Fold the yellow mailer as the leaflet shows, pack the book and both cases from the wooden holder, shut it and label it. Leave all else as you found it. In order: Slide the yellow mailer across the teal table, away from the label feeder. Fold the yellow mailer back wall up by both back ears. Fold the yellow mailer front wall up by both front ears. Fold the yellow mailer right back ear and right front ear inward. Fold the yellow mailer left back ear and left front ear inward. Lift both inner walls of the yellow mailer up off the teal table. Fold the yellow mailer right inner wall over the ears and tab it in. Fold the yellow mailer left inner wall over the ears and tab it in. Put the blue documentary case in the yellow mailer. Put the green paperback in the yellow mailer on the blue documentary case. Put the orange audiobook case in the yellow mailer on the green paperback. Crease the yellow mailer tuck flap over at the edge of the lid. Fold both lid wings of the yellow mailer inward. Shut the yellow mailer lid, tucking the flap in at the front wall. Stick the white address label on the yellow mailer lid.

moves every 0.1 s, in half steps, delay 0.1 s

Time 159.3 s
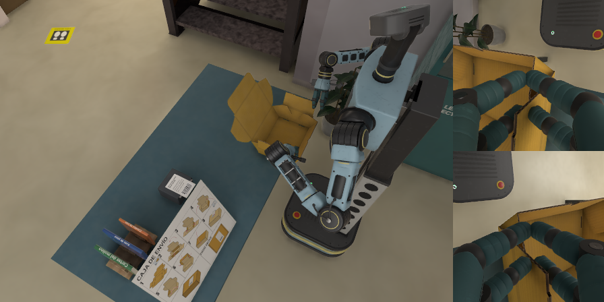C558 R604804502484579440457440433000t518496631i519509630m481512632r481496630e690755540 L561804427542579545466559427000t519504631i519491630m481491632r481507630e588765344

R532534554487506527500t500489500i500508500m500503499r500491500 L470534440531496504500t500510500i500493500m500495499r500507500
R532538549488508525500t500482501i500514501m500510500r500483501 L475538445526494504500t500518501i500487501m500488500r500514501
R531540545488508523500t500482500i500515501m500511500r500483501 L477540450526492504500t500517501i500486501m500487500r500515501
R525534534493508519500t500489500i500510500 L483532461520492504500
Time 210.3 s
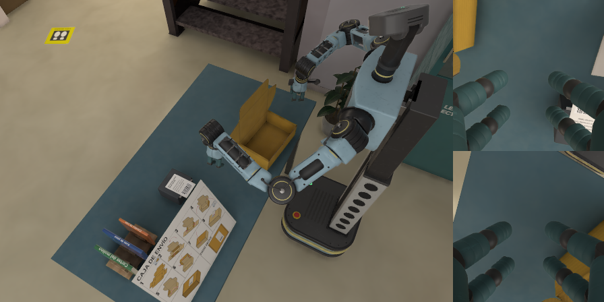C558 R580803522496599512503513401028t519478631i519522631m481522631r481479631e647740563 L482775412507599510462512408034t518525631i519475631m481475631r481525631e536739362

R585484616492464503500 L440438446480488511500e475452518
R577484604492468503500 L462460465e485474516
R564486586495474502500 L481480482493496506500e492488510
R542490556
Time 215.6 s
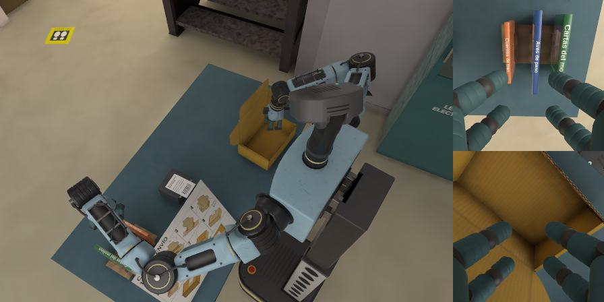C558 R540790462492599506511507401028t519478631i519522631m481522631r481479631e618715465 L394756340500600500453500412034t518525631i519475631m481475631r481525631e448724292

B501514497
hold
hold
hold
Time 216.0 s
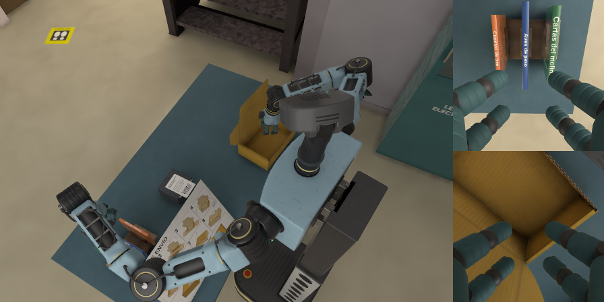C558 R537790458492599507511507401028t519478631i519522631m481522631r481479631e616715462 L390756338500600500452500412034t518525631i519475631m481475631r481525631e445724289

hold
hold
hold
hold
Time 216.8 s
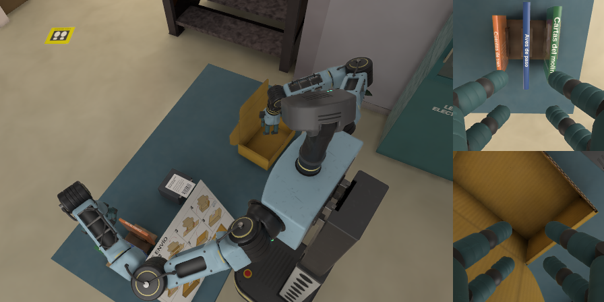C558 R538790459491599506511507401028t519478631i519522631m481522631r481479631e616715462 L390756338500600500452500412034t518525631i519475631m481475631r481525631e445724290

L503582503
L503604503
L505618504
L505620504
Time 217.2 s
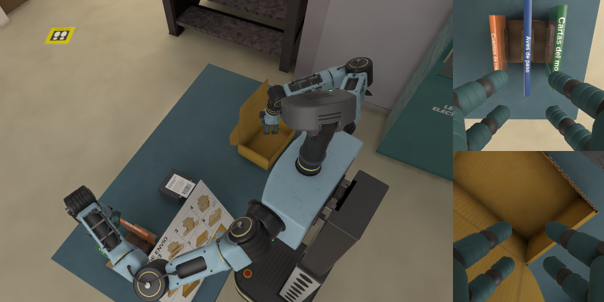C558 R537790459491599506511507401028t519478631i519522631m481522631r481479631e616715462 L391769339500600500452500412034t518525631i519475631m481475631r481525631e447729289

L505608504
L503588503
L504556501
L503528499
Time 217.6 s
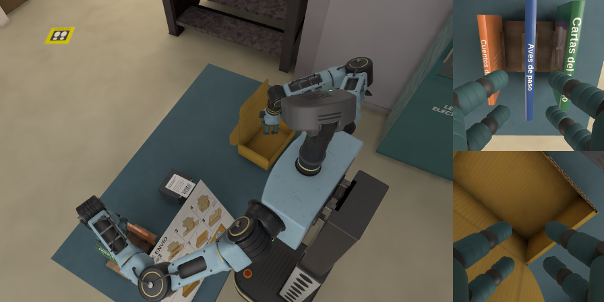C558 R537790459491599506511507401028t519478631i519522631m481522631r481479631e616715462 L391786340500600500452500412034t518525631i519475631m481475631r481525631e448733289

hold
hold
hold
L500512500t500501500
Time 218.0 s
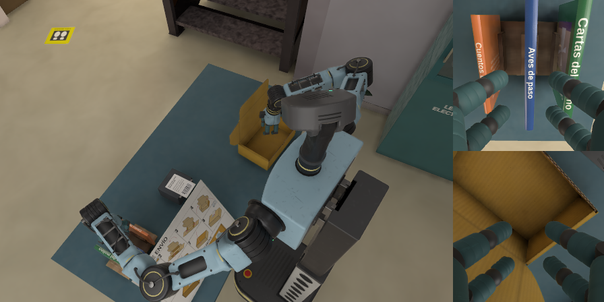C558 R538790459491599506511507401028t519478631i519522631m481522631r481479631e616715462 L391789340500600500452500412034t518525631i519475631m481475631r481525631e449734289

L500528500t500497500i500507499m500506499r500494499
L501546498t500498500i500502500m500502500r500498500
L501558498t500495499i500508498m500508498r500492498
L500566496t500500501i500499501m500499501r500501501
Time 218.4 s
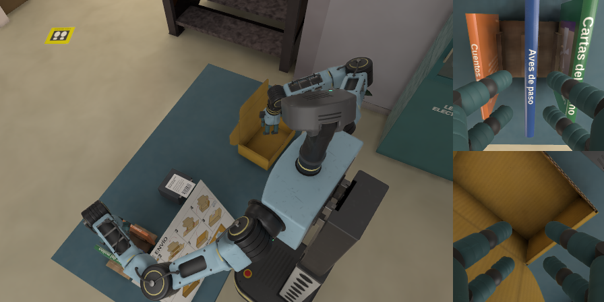C558 R537790459491599506511507401028t519478631i519522631m481522631r481479631e616715462 L391795340500600500452500412028t518522630i519479630m481478630r481521630e449736290

L500570496t500497501i500502501m500503501r500498501
L501562496500498500500t500498500i500504500m500504500r500497500
L501552496t500497500i500502500m500502500r500498500
L503532499t500494498i500509497m500508497r500492497
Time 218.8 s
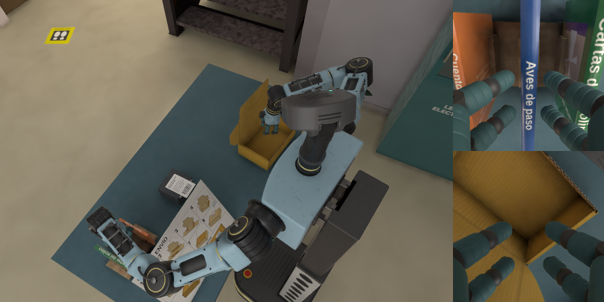C558 R537790459491599506511507401028t519478631i519522631m481522631r481479631e616715462 L391805340500600500453500412022t518520631i519482631m481482631r481518631e450739293

Lt500499500i500499500m500499500r500501500
Lr500502501
Lt500497501i500502501m500502501r500499501
Li500503501m500503501r500497501
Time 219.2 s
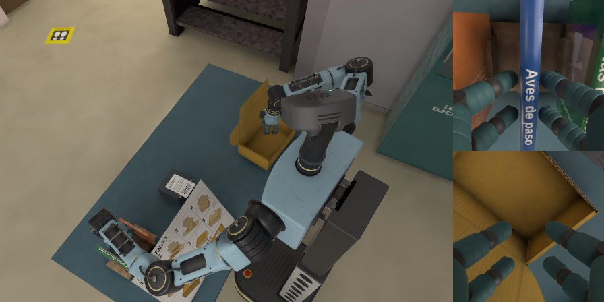C558 R537790459491599506511507401028t519478631i519522631m481522631r481479631e616715462 L391807340500600500453500412019t518517631i519483631m481482631r481518631e450740293

hold
Lt500495500i500504500m500504500r500496500
Lt500499500i500505500m500505500r500495500
Li500501500m500501500
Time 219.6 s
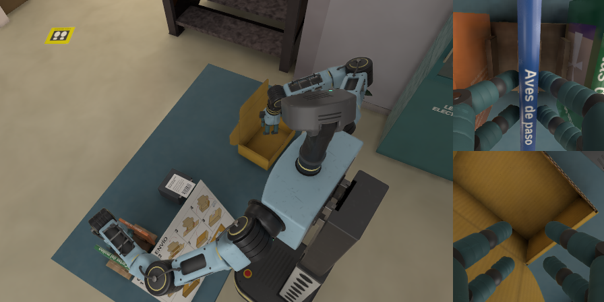C558 R537790459491599506511507401028t519478631i519522631m481522631r481479631e616715462 L390807340500600500453500412011t518513632i519486631m481486631r481514631e450740293

Lt501496498i500505498m500505498r500495498
L501500498t501489496i500513494m500513494r500487494
Lt500485493i500521489m500521489r500480489
Lt500485493i500523489m500522489r500479489
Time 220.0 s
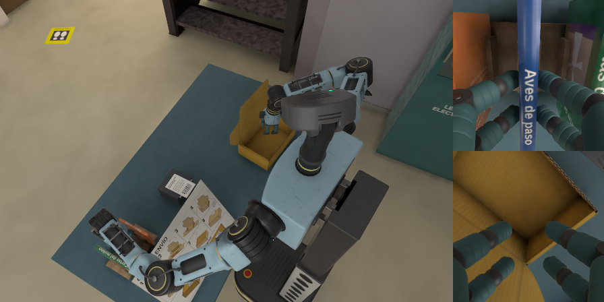C558 R537790459491599506511507401028t519478631i519522631m481522631r481479631e616715462 L390807340500600500453500412008t519512630i519487631m481487631r481512630e450740293

Li500522489
Lr500480490
L503498499
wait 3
L503482499
L503462499
L503434499
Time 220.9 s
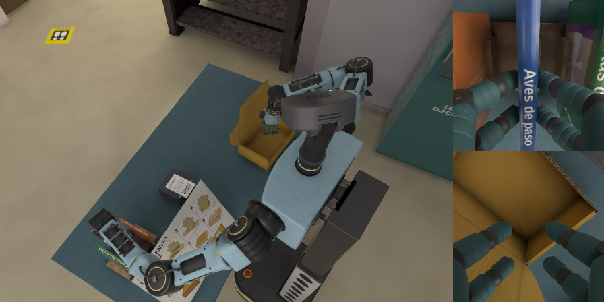C558 R537790459492599506511507401028t519478631i519522631m481522631r481479631e616715462 L390805340500600500453500412008t519512630i519487631m481487631r481512630e450739293

L501410498
L497388503
L490374504
L483368510
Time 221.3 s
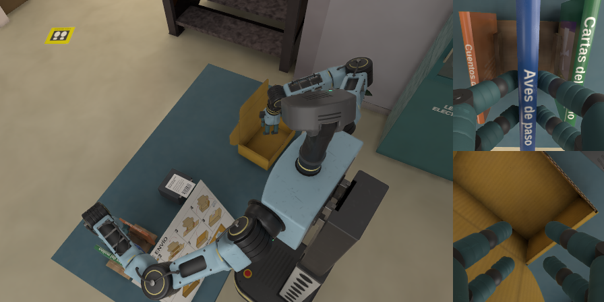C558 R537790459492599506511507401028t519478631i519522631m481522631r481479631e616715462 L390790340500600500453500412008t519512630i519487631m481487631r481512630e448735291

L478370513
L477384514
L480404511
L489436506
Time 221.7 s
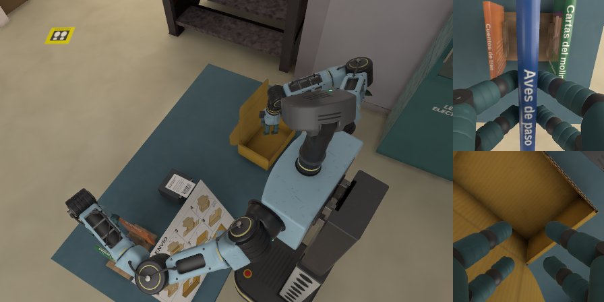C558 R537790459492599506511507401028t519478631i519522631m481522631r481479631e616715462 L386770342500600500453500412008t519512630i519487631m481487631r481512630e445729295

hold
hold
hold
hold
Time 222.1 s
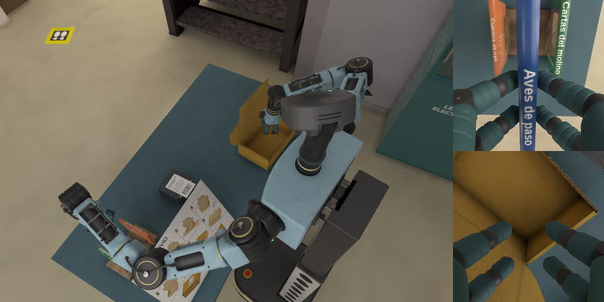C558 R537790459491599506511507401028t519478631i519522631m481522631r481479631e616715462 L385766343500600500453500412008t519512630i519487631m481487631r481512630e444727296

hold
B498494497
B495483491
L506496502 B492469484
B489458479
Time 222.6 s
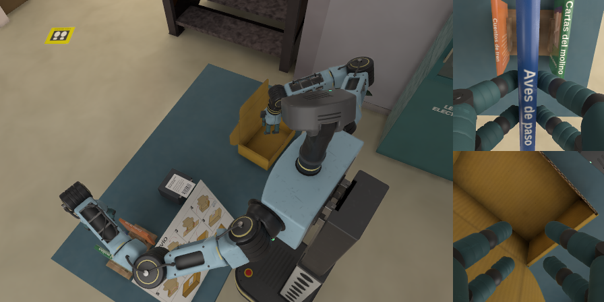C558 R542789461492599507509508401028t519478631i519522631m481522631r481479631e624715465 L387767347501600500452501412008t519512630i519487631m481487631r481512630e448727303

B486449474
B484443470
B482439468
B482439468
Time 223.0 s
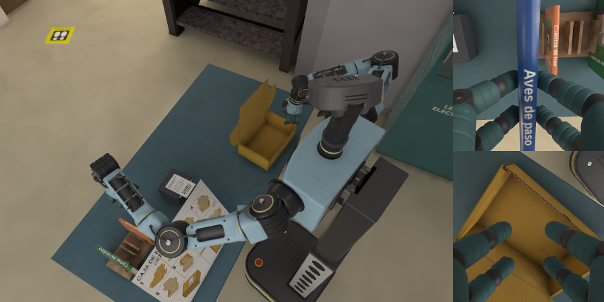C558 R571790476492599507501507400028t519478631i519522631m481522631r481479631e653715472 L408766375500600500445500417008t519512630i519487631m481487631r481512630e465727326

B483441469
Lt499487494i501523488m501522489r501480490 B485445471
B486452475
B489462481
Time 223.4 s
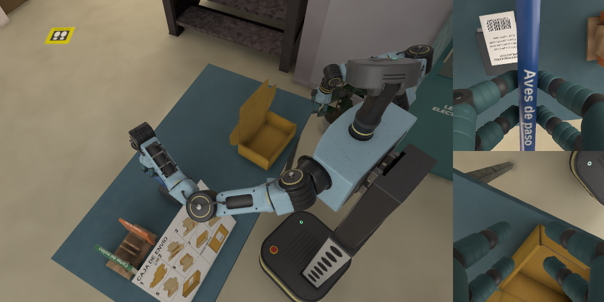C558 R603790489493599508493507401028t519478631i519522631m481522631r481479631e683715478 L432766402500600500438500422008t518512630i519487631m481487631r481512630e483727348

B493474487
B497486493
hold
hold
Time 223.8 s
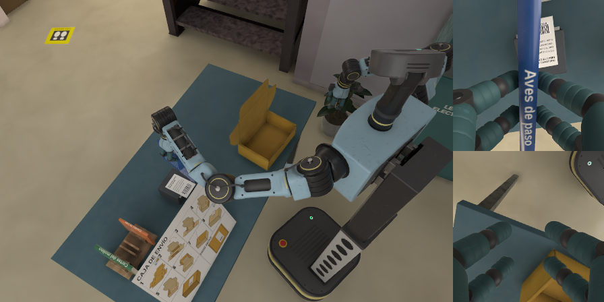C558 R616790493493599508489507401028t519478631i519522631m481522631r481479631e692715480 L442766412500600499435499424008t518512630i519488631m481487631r481512630e490727354

hold
hold
hold
hold
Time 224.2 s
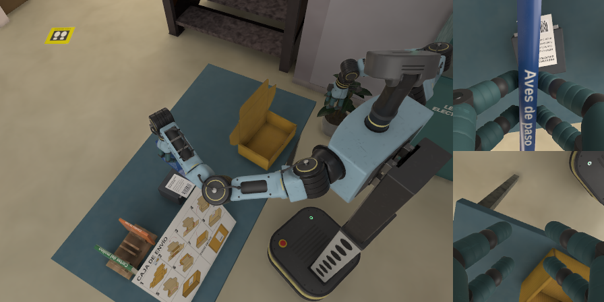C558 R614790492493599508489507401028t519478631i519522631m481522631r481479631e692715479 L440767411500600500435500424008t518512630i519488631m481487631r481512630e489727354

hold
hold
L504500500
L528502505500502500500
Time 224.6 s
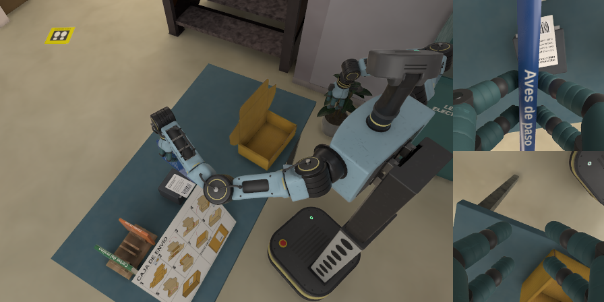C558 R615790493493599508489507401028t519478631i519522631m481522631r481479631e692715479 L441766412500600500435500424008t518512630i519488631m481487631r481512630e489727354

L556504512500506500500
L592510511499518502500
L619512505499528504500
L638516495499538504500
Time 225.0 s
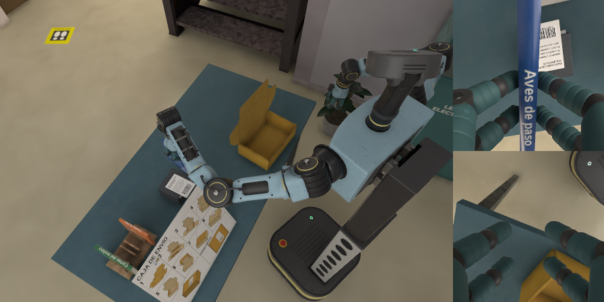C558 R615790493493599508489507401028t519478631i519522631m481522631r481479631e692715479 L450768414499600499432499427008t518512630i519488631m481487631r481512630e490730349

L644516489499542504500
L648518486497546503500
L647518484496546505500
L646518486496548505500
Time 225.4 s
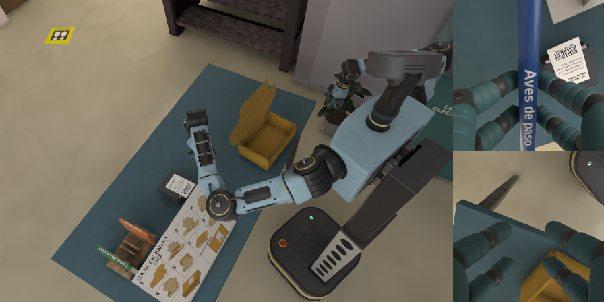C558 R615790492493599508489507401028t519478631i519522631m481522631r481479631e692715479 L473770413495600499417495445008t518512630i519488631m481487631r481512630e492731339

L645518487496548505500
L640518496496548505500
L636518505498548506500
L627516521498548506500e500526543
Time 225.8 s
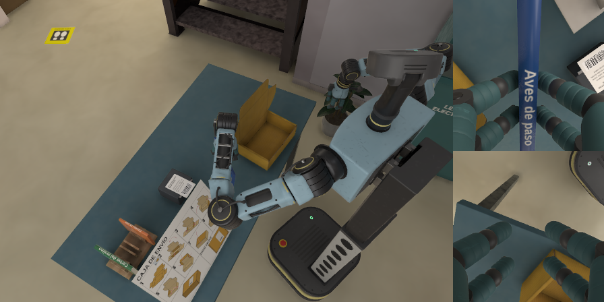C558 R615790492493599508489507401028t519478631i519522631m481522631r481479631e692715479 L495773411491600498406491469008t518512630i519488631m481487631r481512630e493734338

L620516533500548506500e498522564
L610516549499546508500e492510583
L602516563501546509500e493502598
L592516576502546512500e497496613
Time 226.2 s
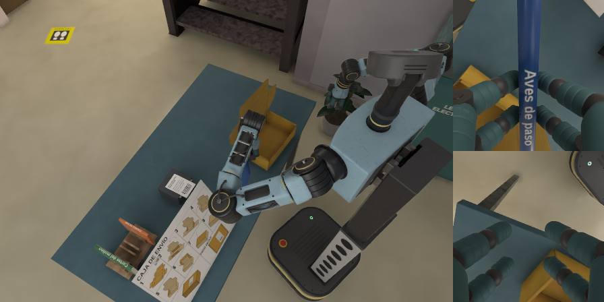C558 R615790493493599508489507401028t519478631i519522631m481522631r481479631e692715479 L514776417486599501401486494008t518512630i519488631m481487631r481512630e493736350

L585516588504548512500e506494623
L577516602504548512500e521500629
L571516613504548512500
L567516622506546513500
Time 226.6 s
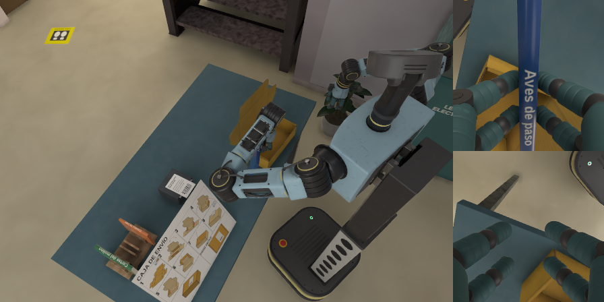C558 R615790493493599508489507401028t519478631i519522631m481522631r481479631e692715479 L526779430481598505403480517008t518512630i519488631m481487631r481512630e494736365

L566516626506546513500
L565516628507546514500
L562516624507546514500
L555514610506540511500
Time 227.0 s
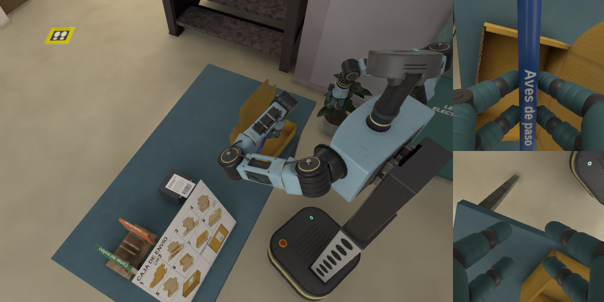C558 R615790493493599508489507401028t519478631i519522631m481522631r481479631e692715479 L538782453475596513414472543008t518512630i519488631m481487631r481512630e504736389

L546510590506534511500
L529506557504522506500
hold
hold
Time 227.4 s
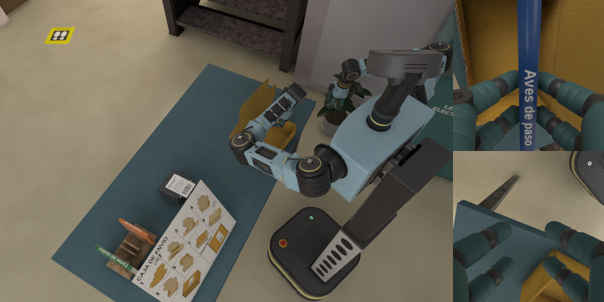C558 R615790493493599508489507401028t519478631i519522631m481522631r481479631e692715479 L545784467473594520425466557008t518512630i519488631m481487631r481512630e511735398

L500498500
hold
Lt500487495m501522489r501480490
L496508500504500501500
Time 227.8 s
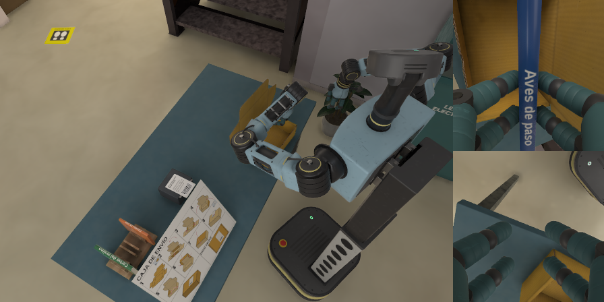C558 R615790493493599508489507401028t519478631i519522631m481522631r481479631e692715479 L545784468473594520425466557008t518512630i519488631m481487631r481512630e511735398

L489528506505500504500
L478552513506500507500
L470574520507500509500
L468584521507500509500
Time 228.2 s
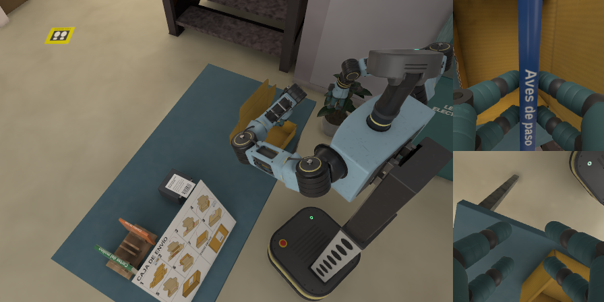C558 R615790493493599508489507401028t519478631i519522631m481522631r481479631e692715479 L543789470471593522426463556008t518512631i519488631m481487631r481512630e511737397

L471586518508502507500
L477576514506502507500
L484568508
L490556504
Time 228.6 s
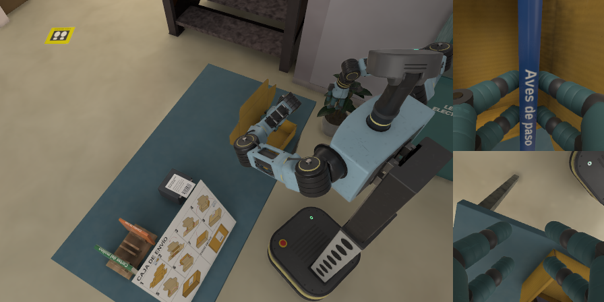C558 R615790493493599508489507401028t519478631i519522631m481522631r481479631e692715479 L538803473467591525428458556008t518512631i519488631m481487631r481512630e514741397

L493548501
L499536497
L508528490
L519522484
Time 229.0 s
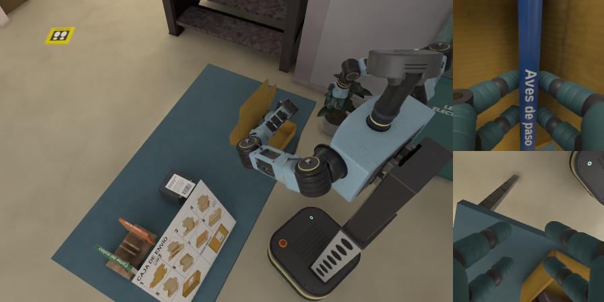C558 R615790493493599508489507401028t519478631i519522631m481522631r481479631e692715479 L537811474466591526428458556008t518512631i519488631m481487631r481512630e515744397

L525522480
L523520481
L514514486
hold
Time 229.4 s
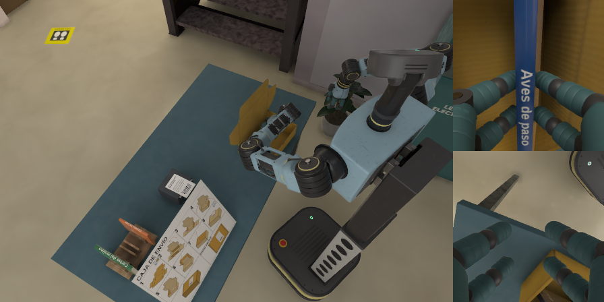C558 R615790492493599508489507401028t519478631i519522631m481522631r481479631e692715479 L541813472466590526429457555008t518511630i519487631m481487631r481511630e516745396

hold
hold
hold
L506512491t500494498i500513495m500512495r500491496
L512520486t500501500i500501500m500501500r500500501
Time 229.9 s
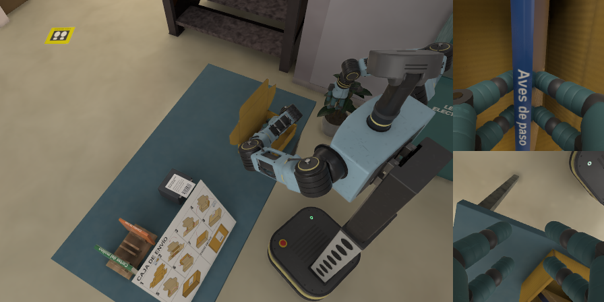C558 R615790493493599508489507401028t519478631i519522631m481522631r481479631e692715479 L541814471466590527429457555008t518511630i519487631m481486631r481511630e517746396

L518528481t500502500i500498500m500498500r500502500
L518528481499500497500t500501500i500500499m500500499r500501500
L514524486494500493500t500503500i500499499m500499499r500503500
L508520490490500487500t500501501i500502499m500502499r500502501
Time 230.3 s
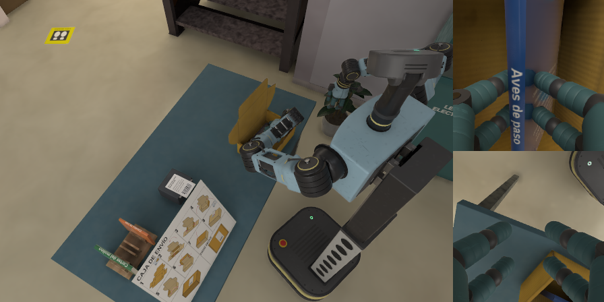C558 R615790493493599508489507401028t519478631i519522631m481522631r481479631e692715479 L544818469466590526428457555013t518512630i519483632m481482632r481511629e518748395

L504514495487500484500t500510501i500494499m500495499r500511502
L501512496488500482500t500511501r500513502
L499510497488500482500t501515500i500492498m500492498r500518502
L499508497490500483500t500506500i500495499m500495499r500510501
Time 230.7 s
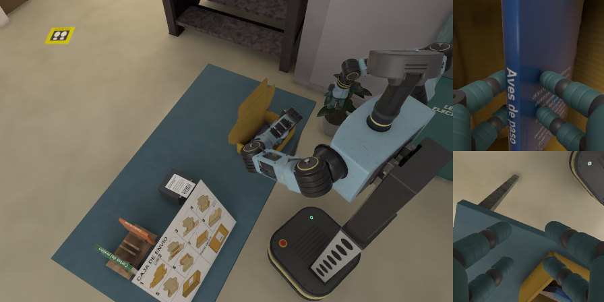C558 R615790493493599508489507401028t519478631i519522631m481522631r481479631e692715479 L545821468474594520425467558028t518522631i519478631m481478631r481520630e519748395

L498506499489500485500t500504500i500495500m500495500
L498506499489500485500t500503500i500495500m500494500r500504500
L498506499488500487500r500503500
L498506499490500487500t500505500i500495500m500494500r500505500
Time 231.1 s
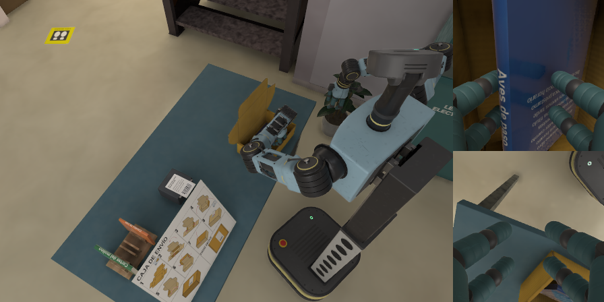C558 R615790493493599508489507401028t519478631i519522631m481522631r481479631e692715479 L545822468482597514423478560040t518528631i519472631m481471631r481529631e519748396

L498508499492500488500i500496500m500497500
L498508499493500491500t500505500i500495500m500495500r500505500
L496508499495500491500r500504500
L496508499494500493500t500505500i500494500m500494500r500506500
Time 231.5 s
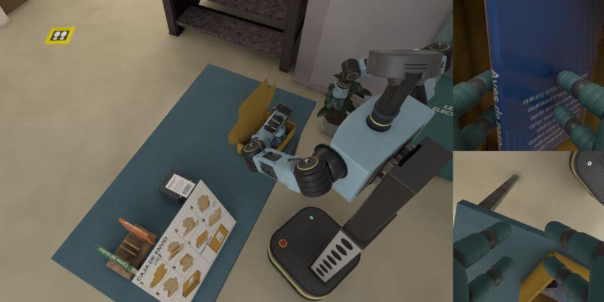C558 R615790493493599508489507401028t519478631i519522631m481522631r481479631e692715479 L545824468489599509422486561051t518533631i519467631m481466631r481533631e520749397

L496508499494500493500i500496500m500495500r500504500
L498508499496500494500t500506500i500494500m500493500r500506500
L497508501496500494500i500496500m500494500r500504500
L497510501t500505500i500495500m500494500r500505500
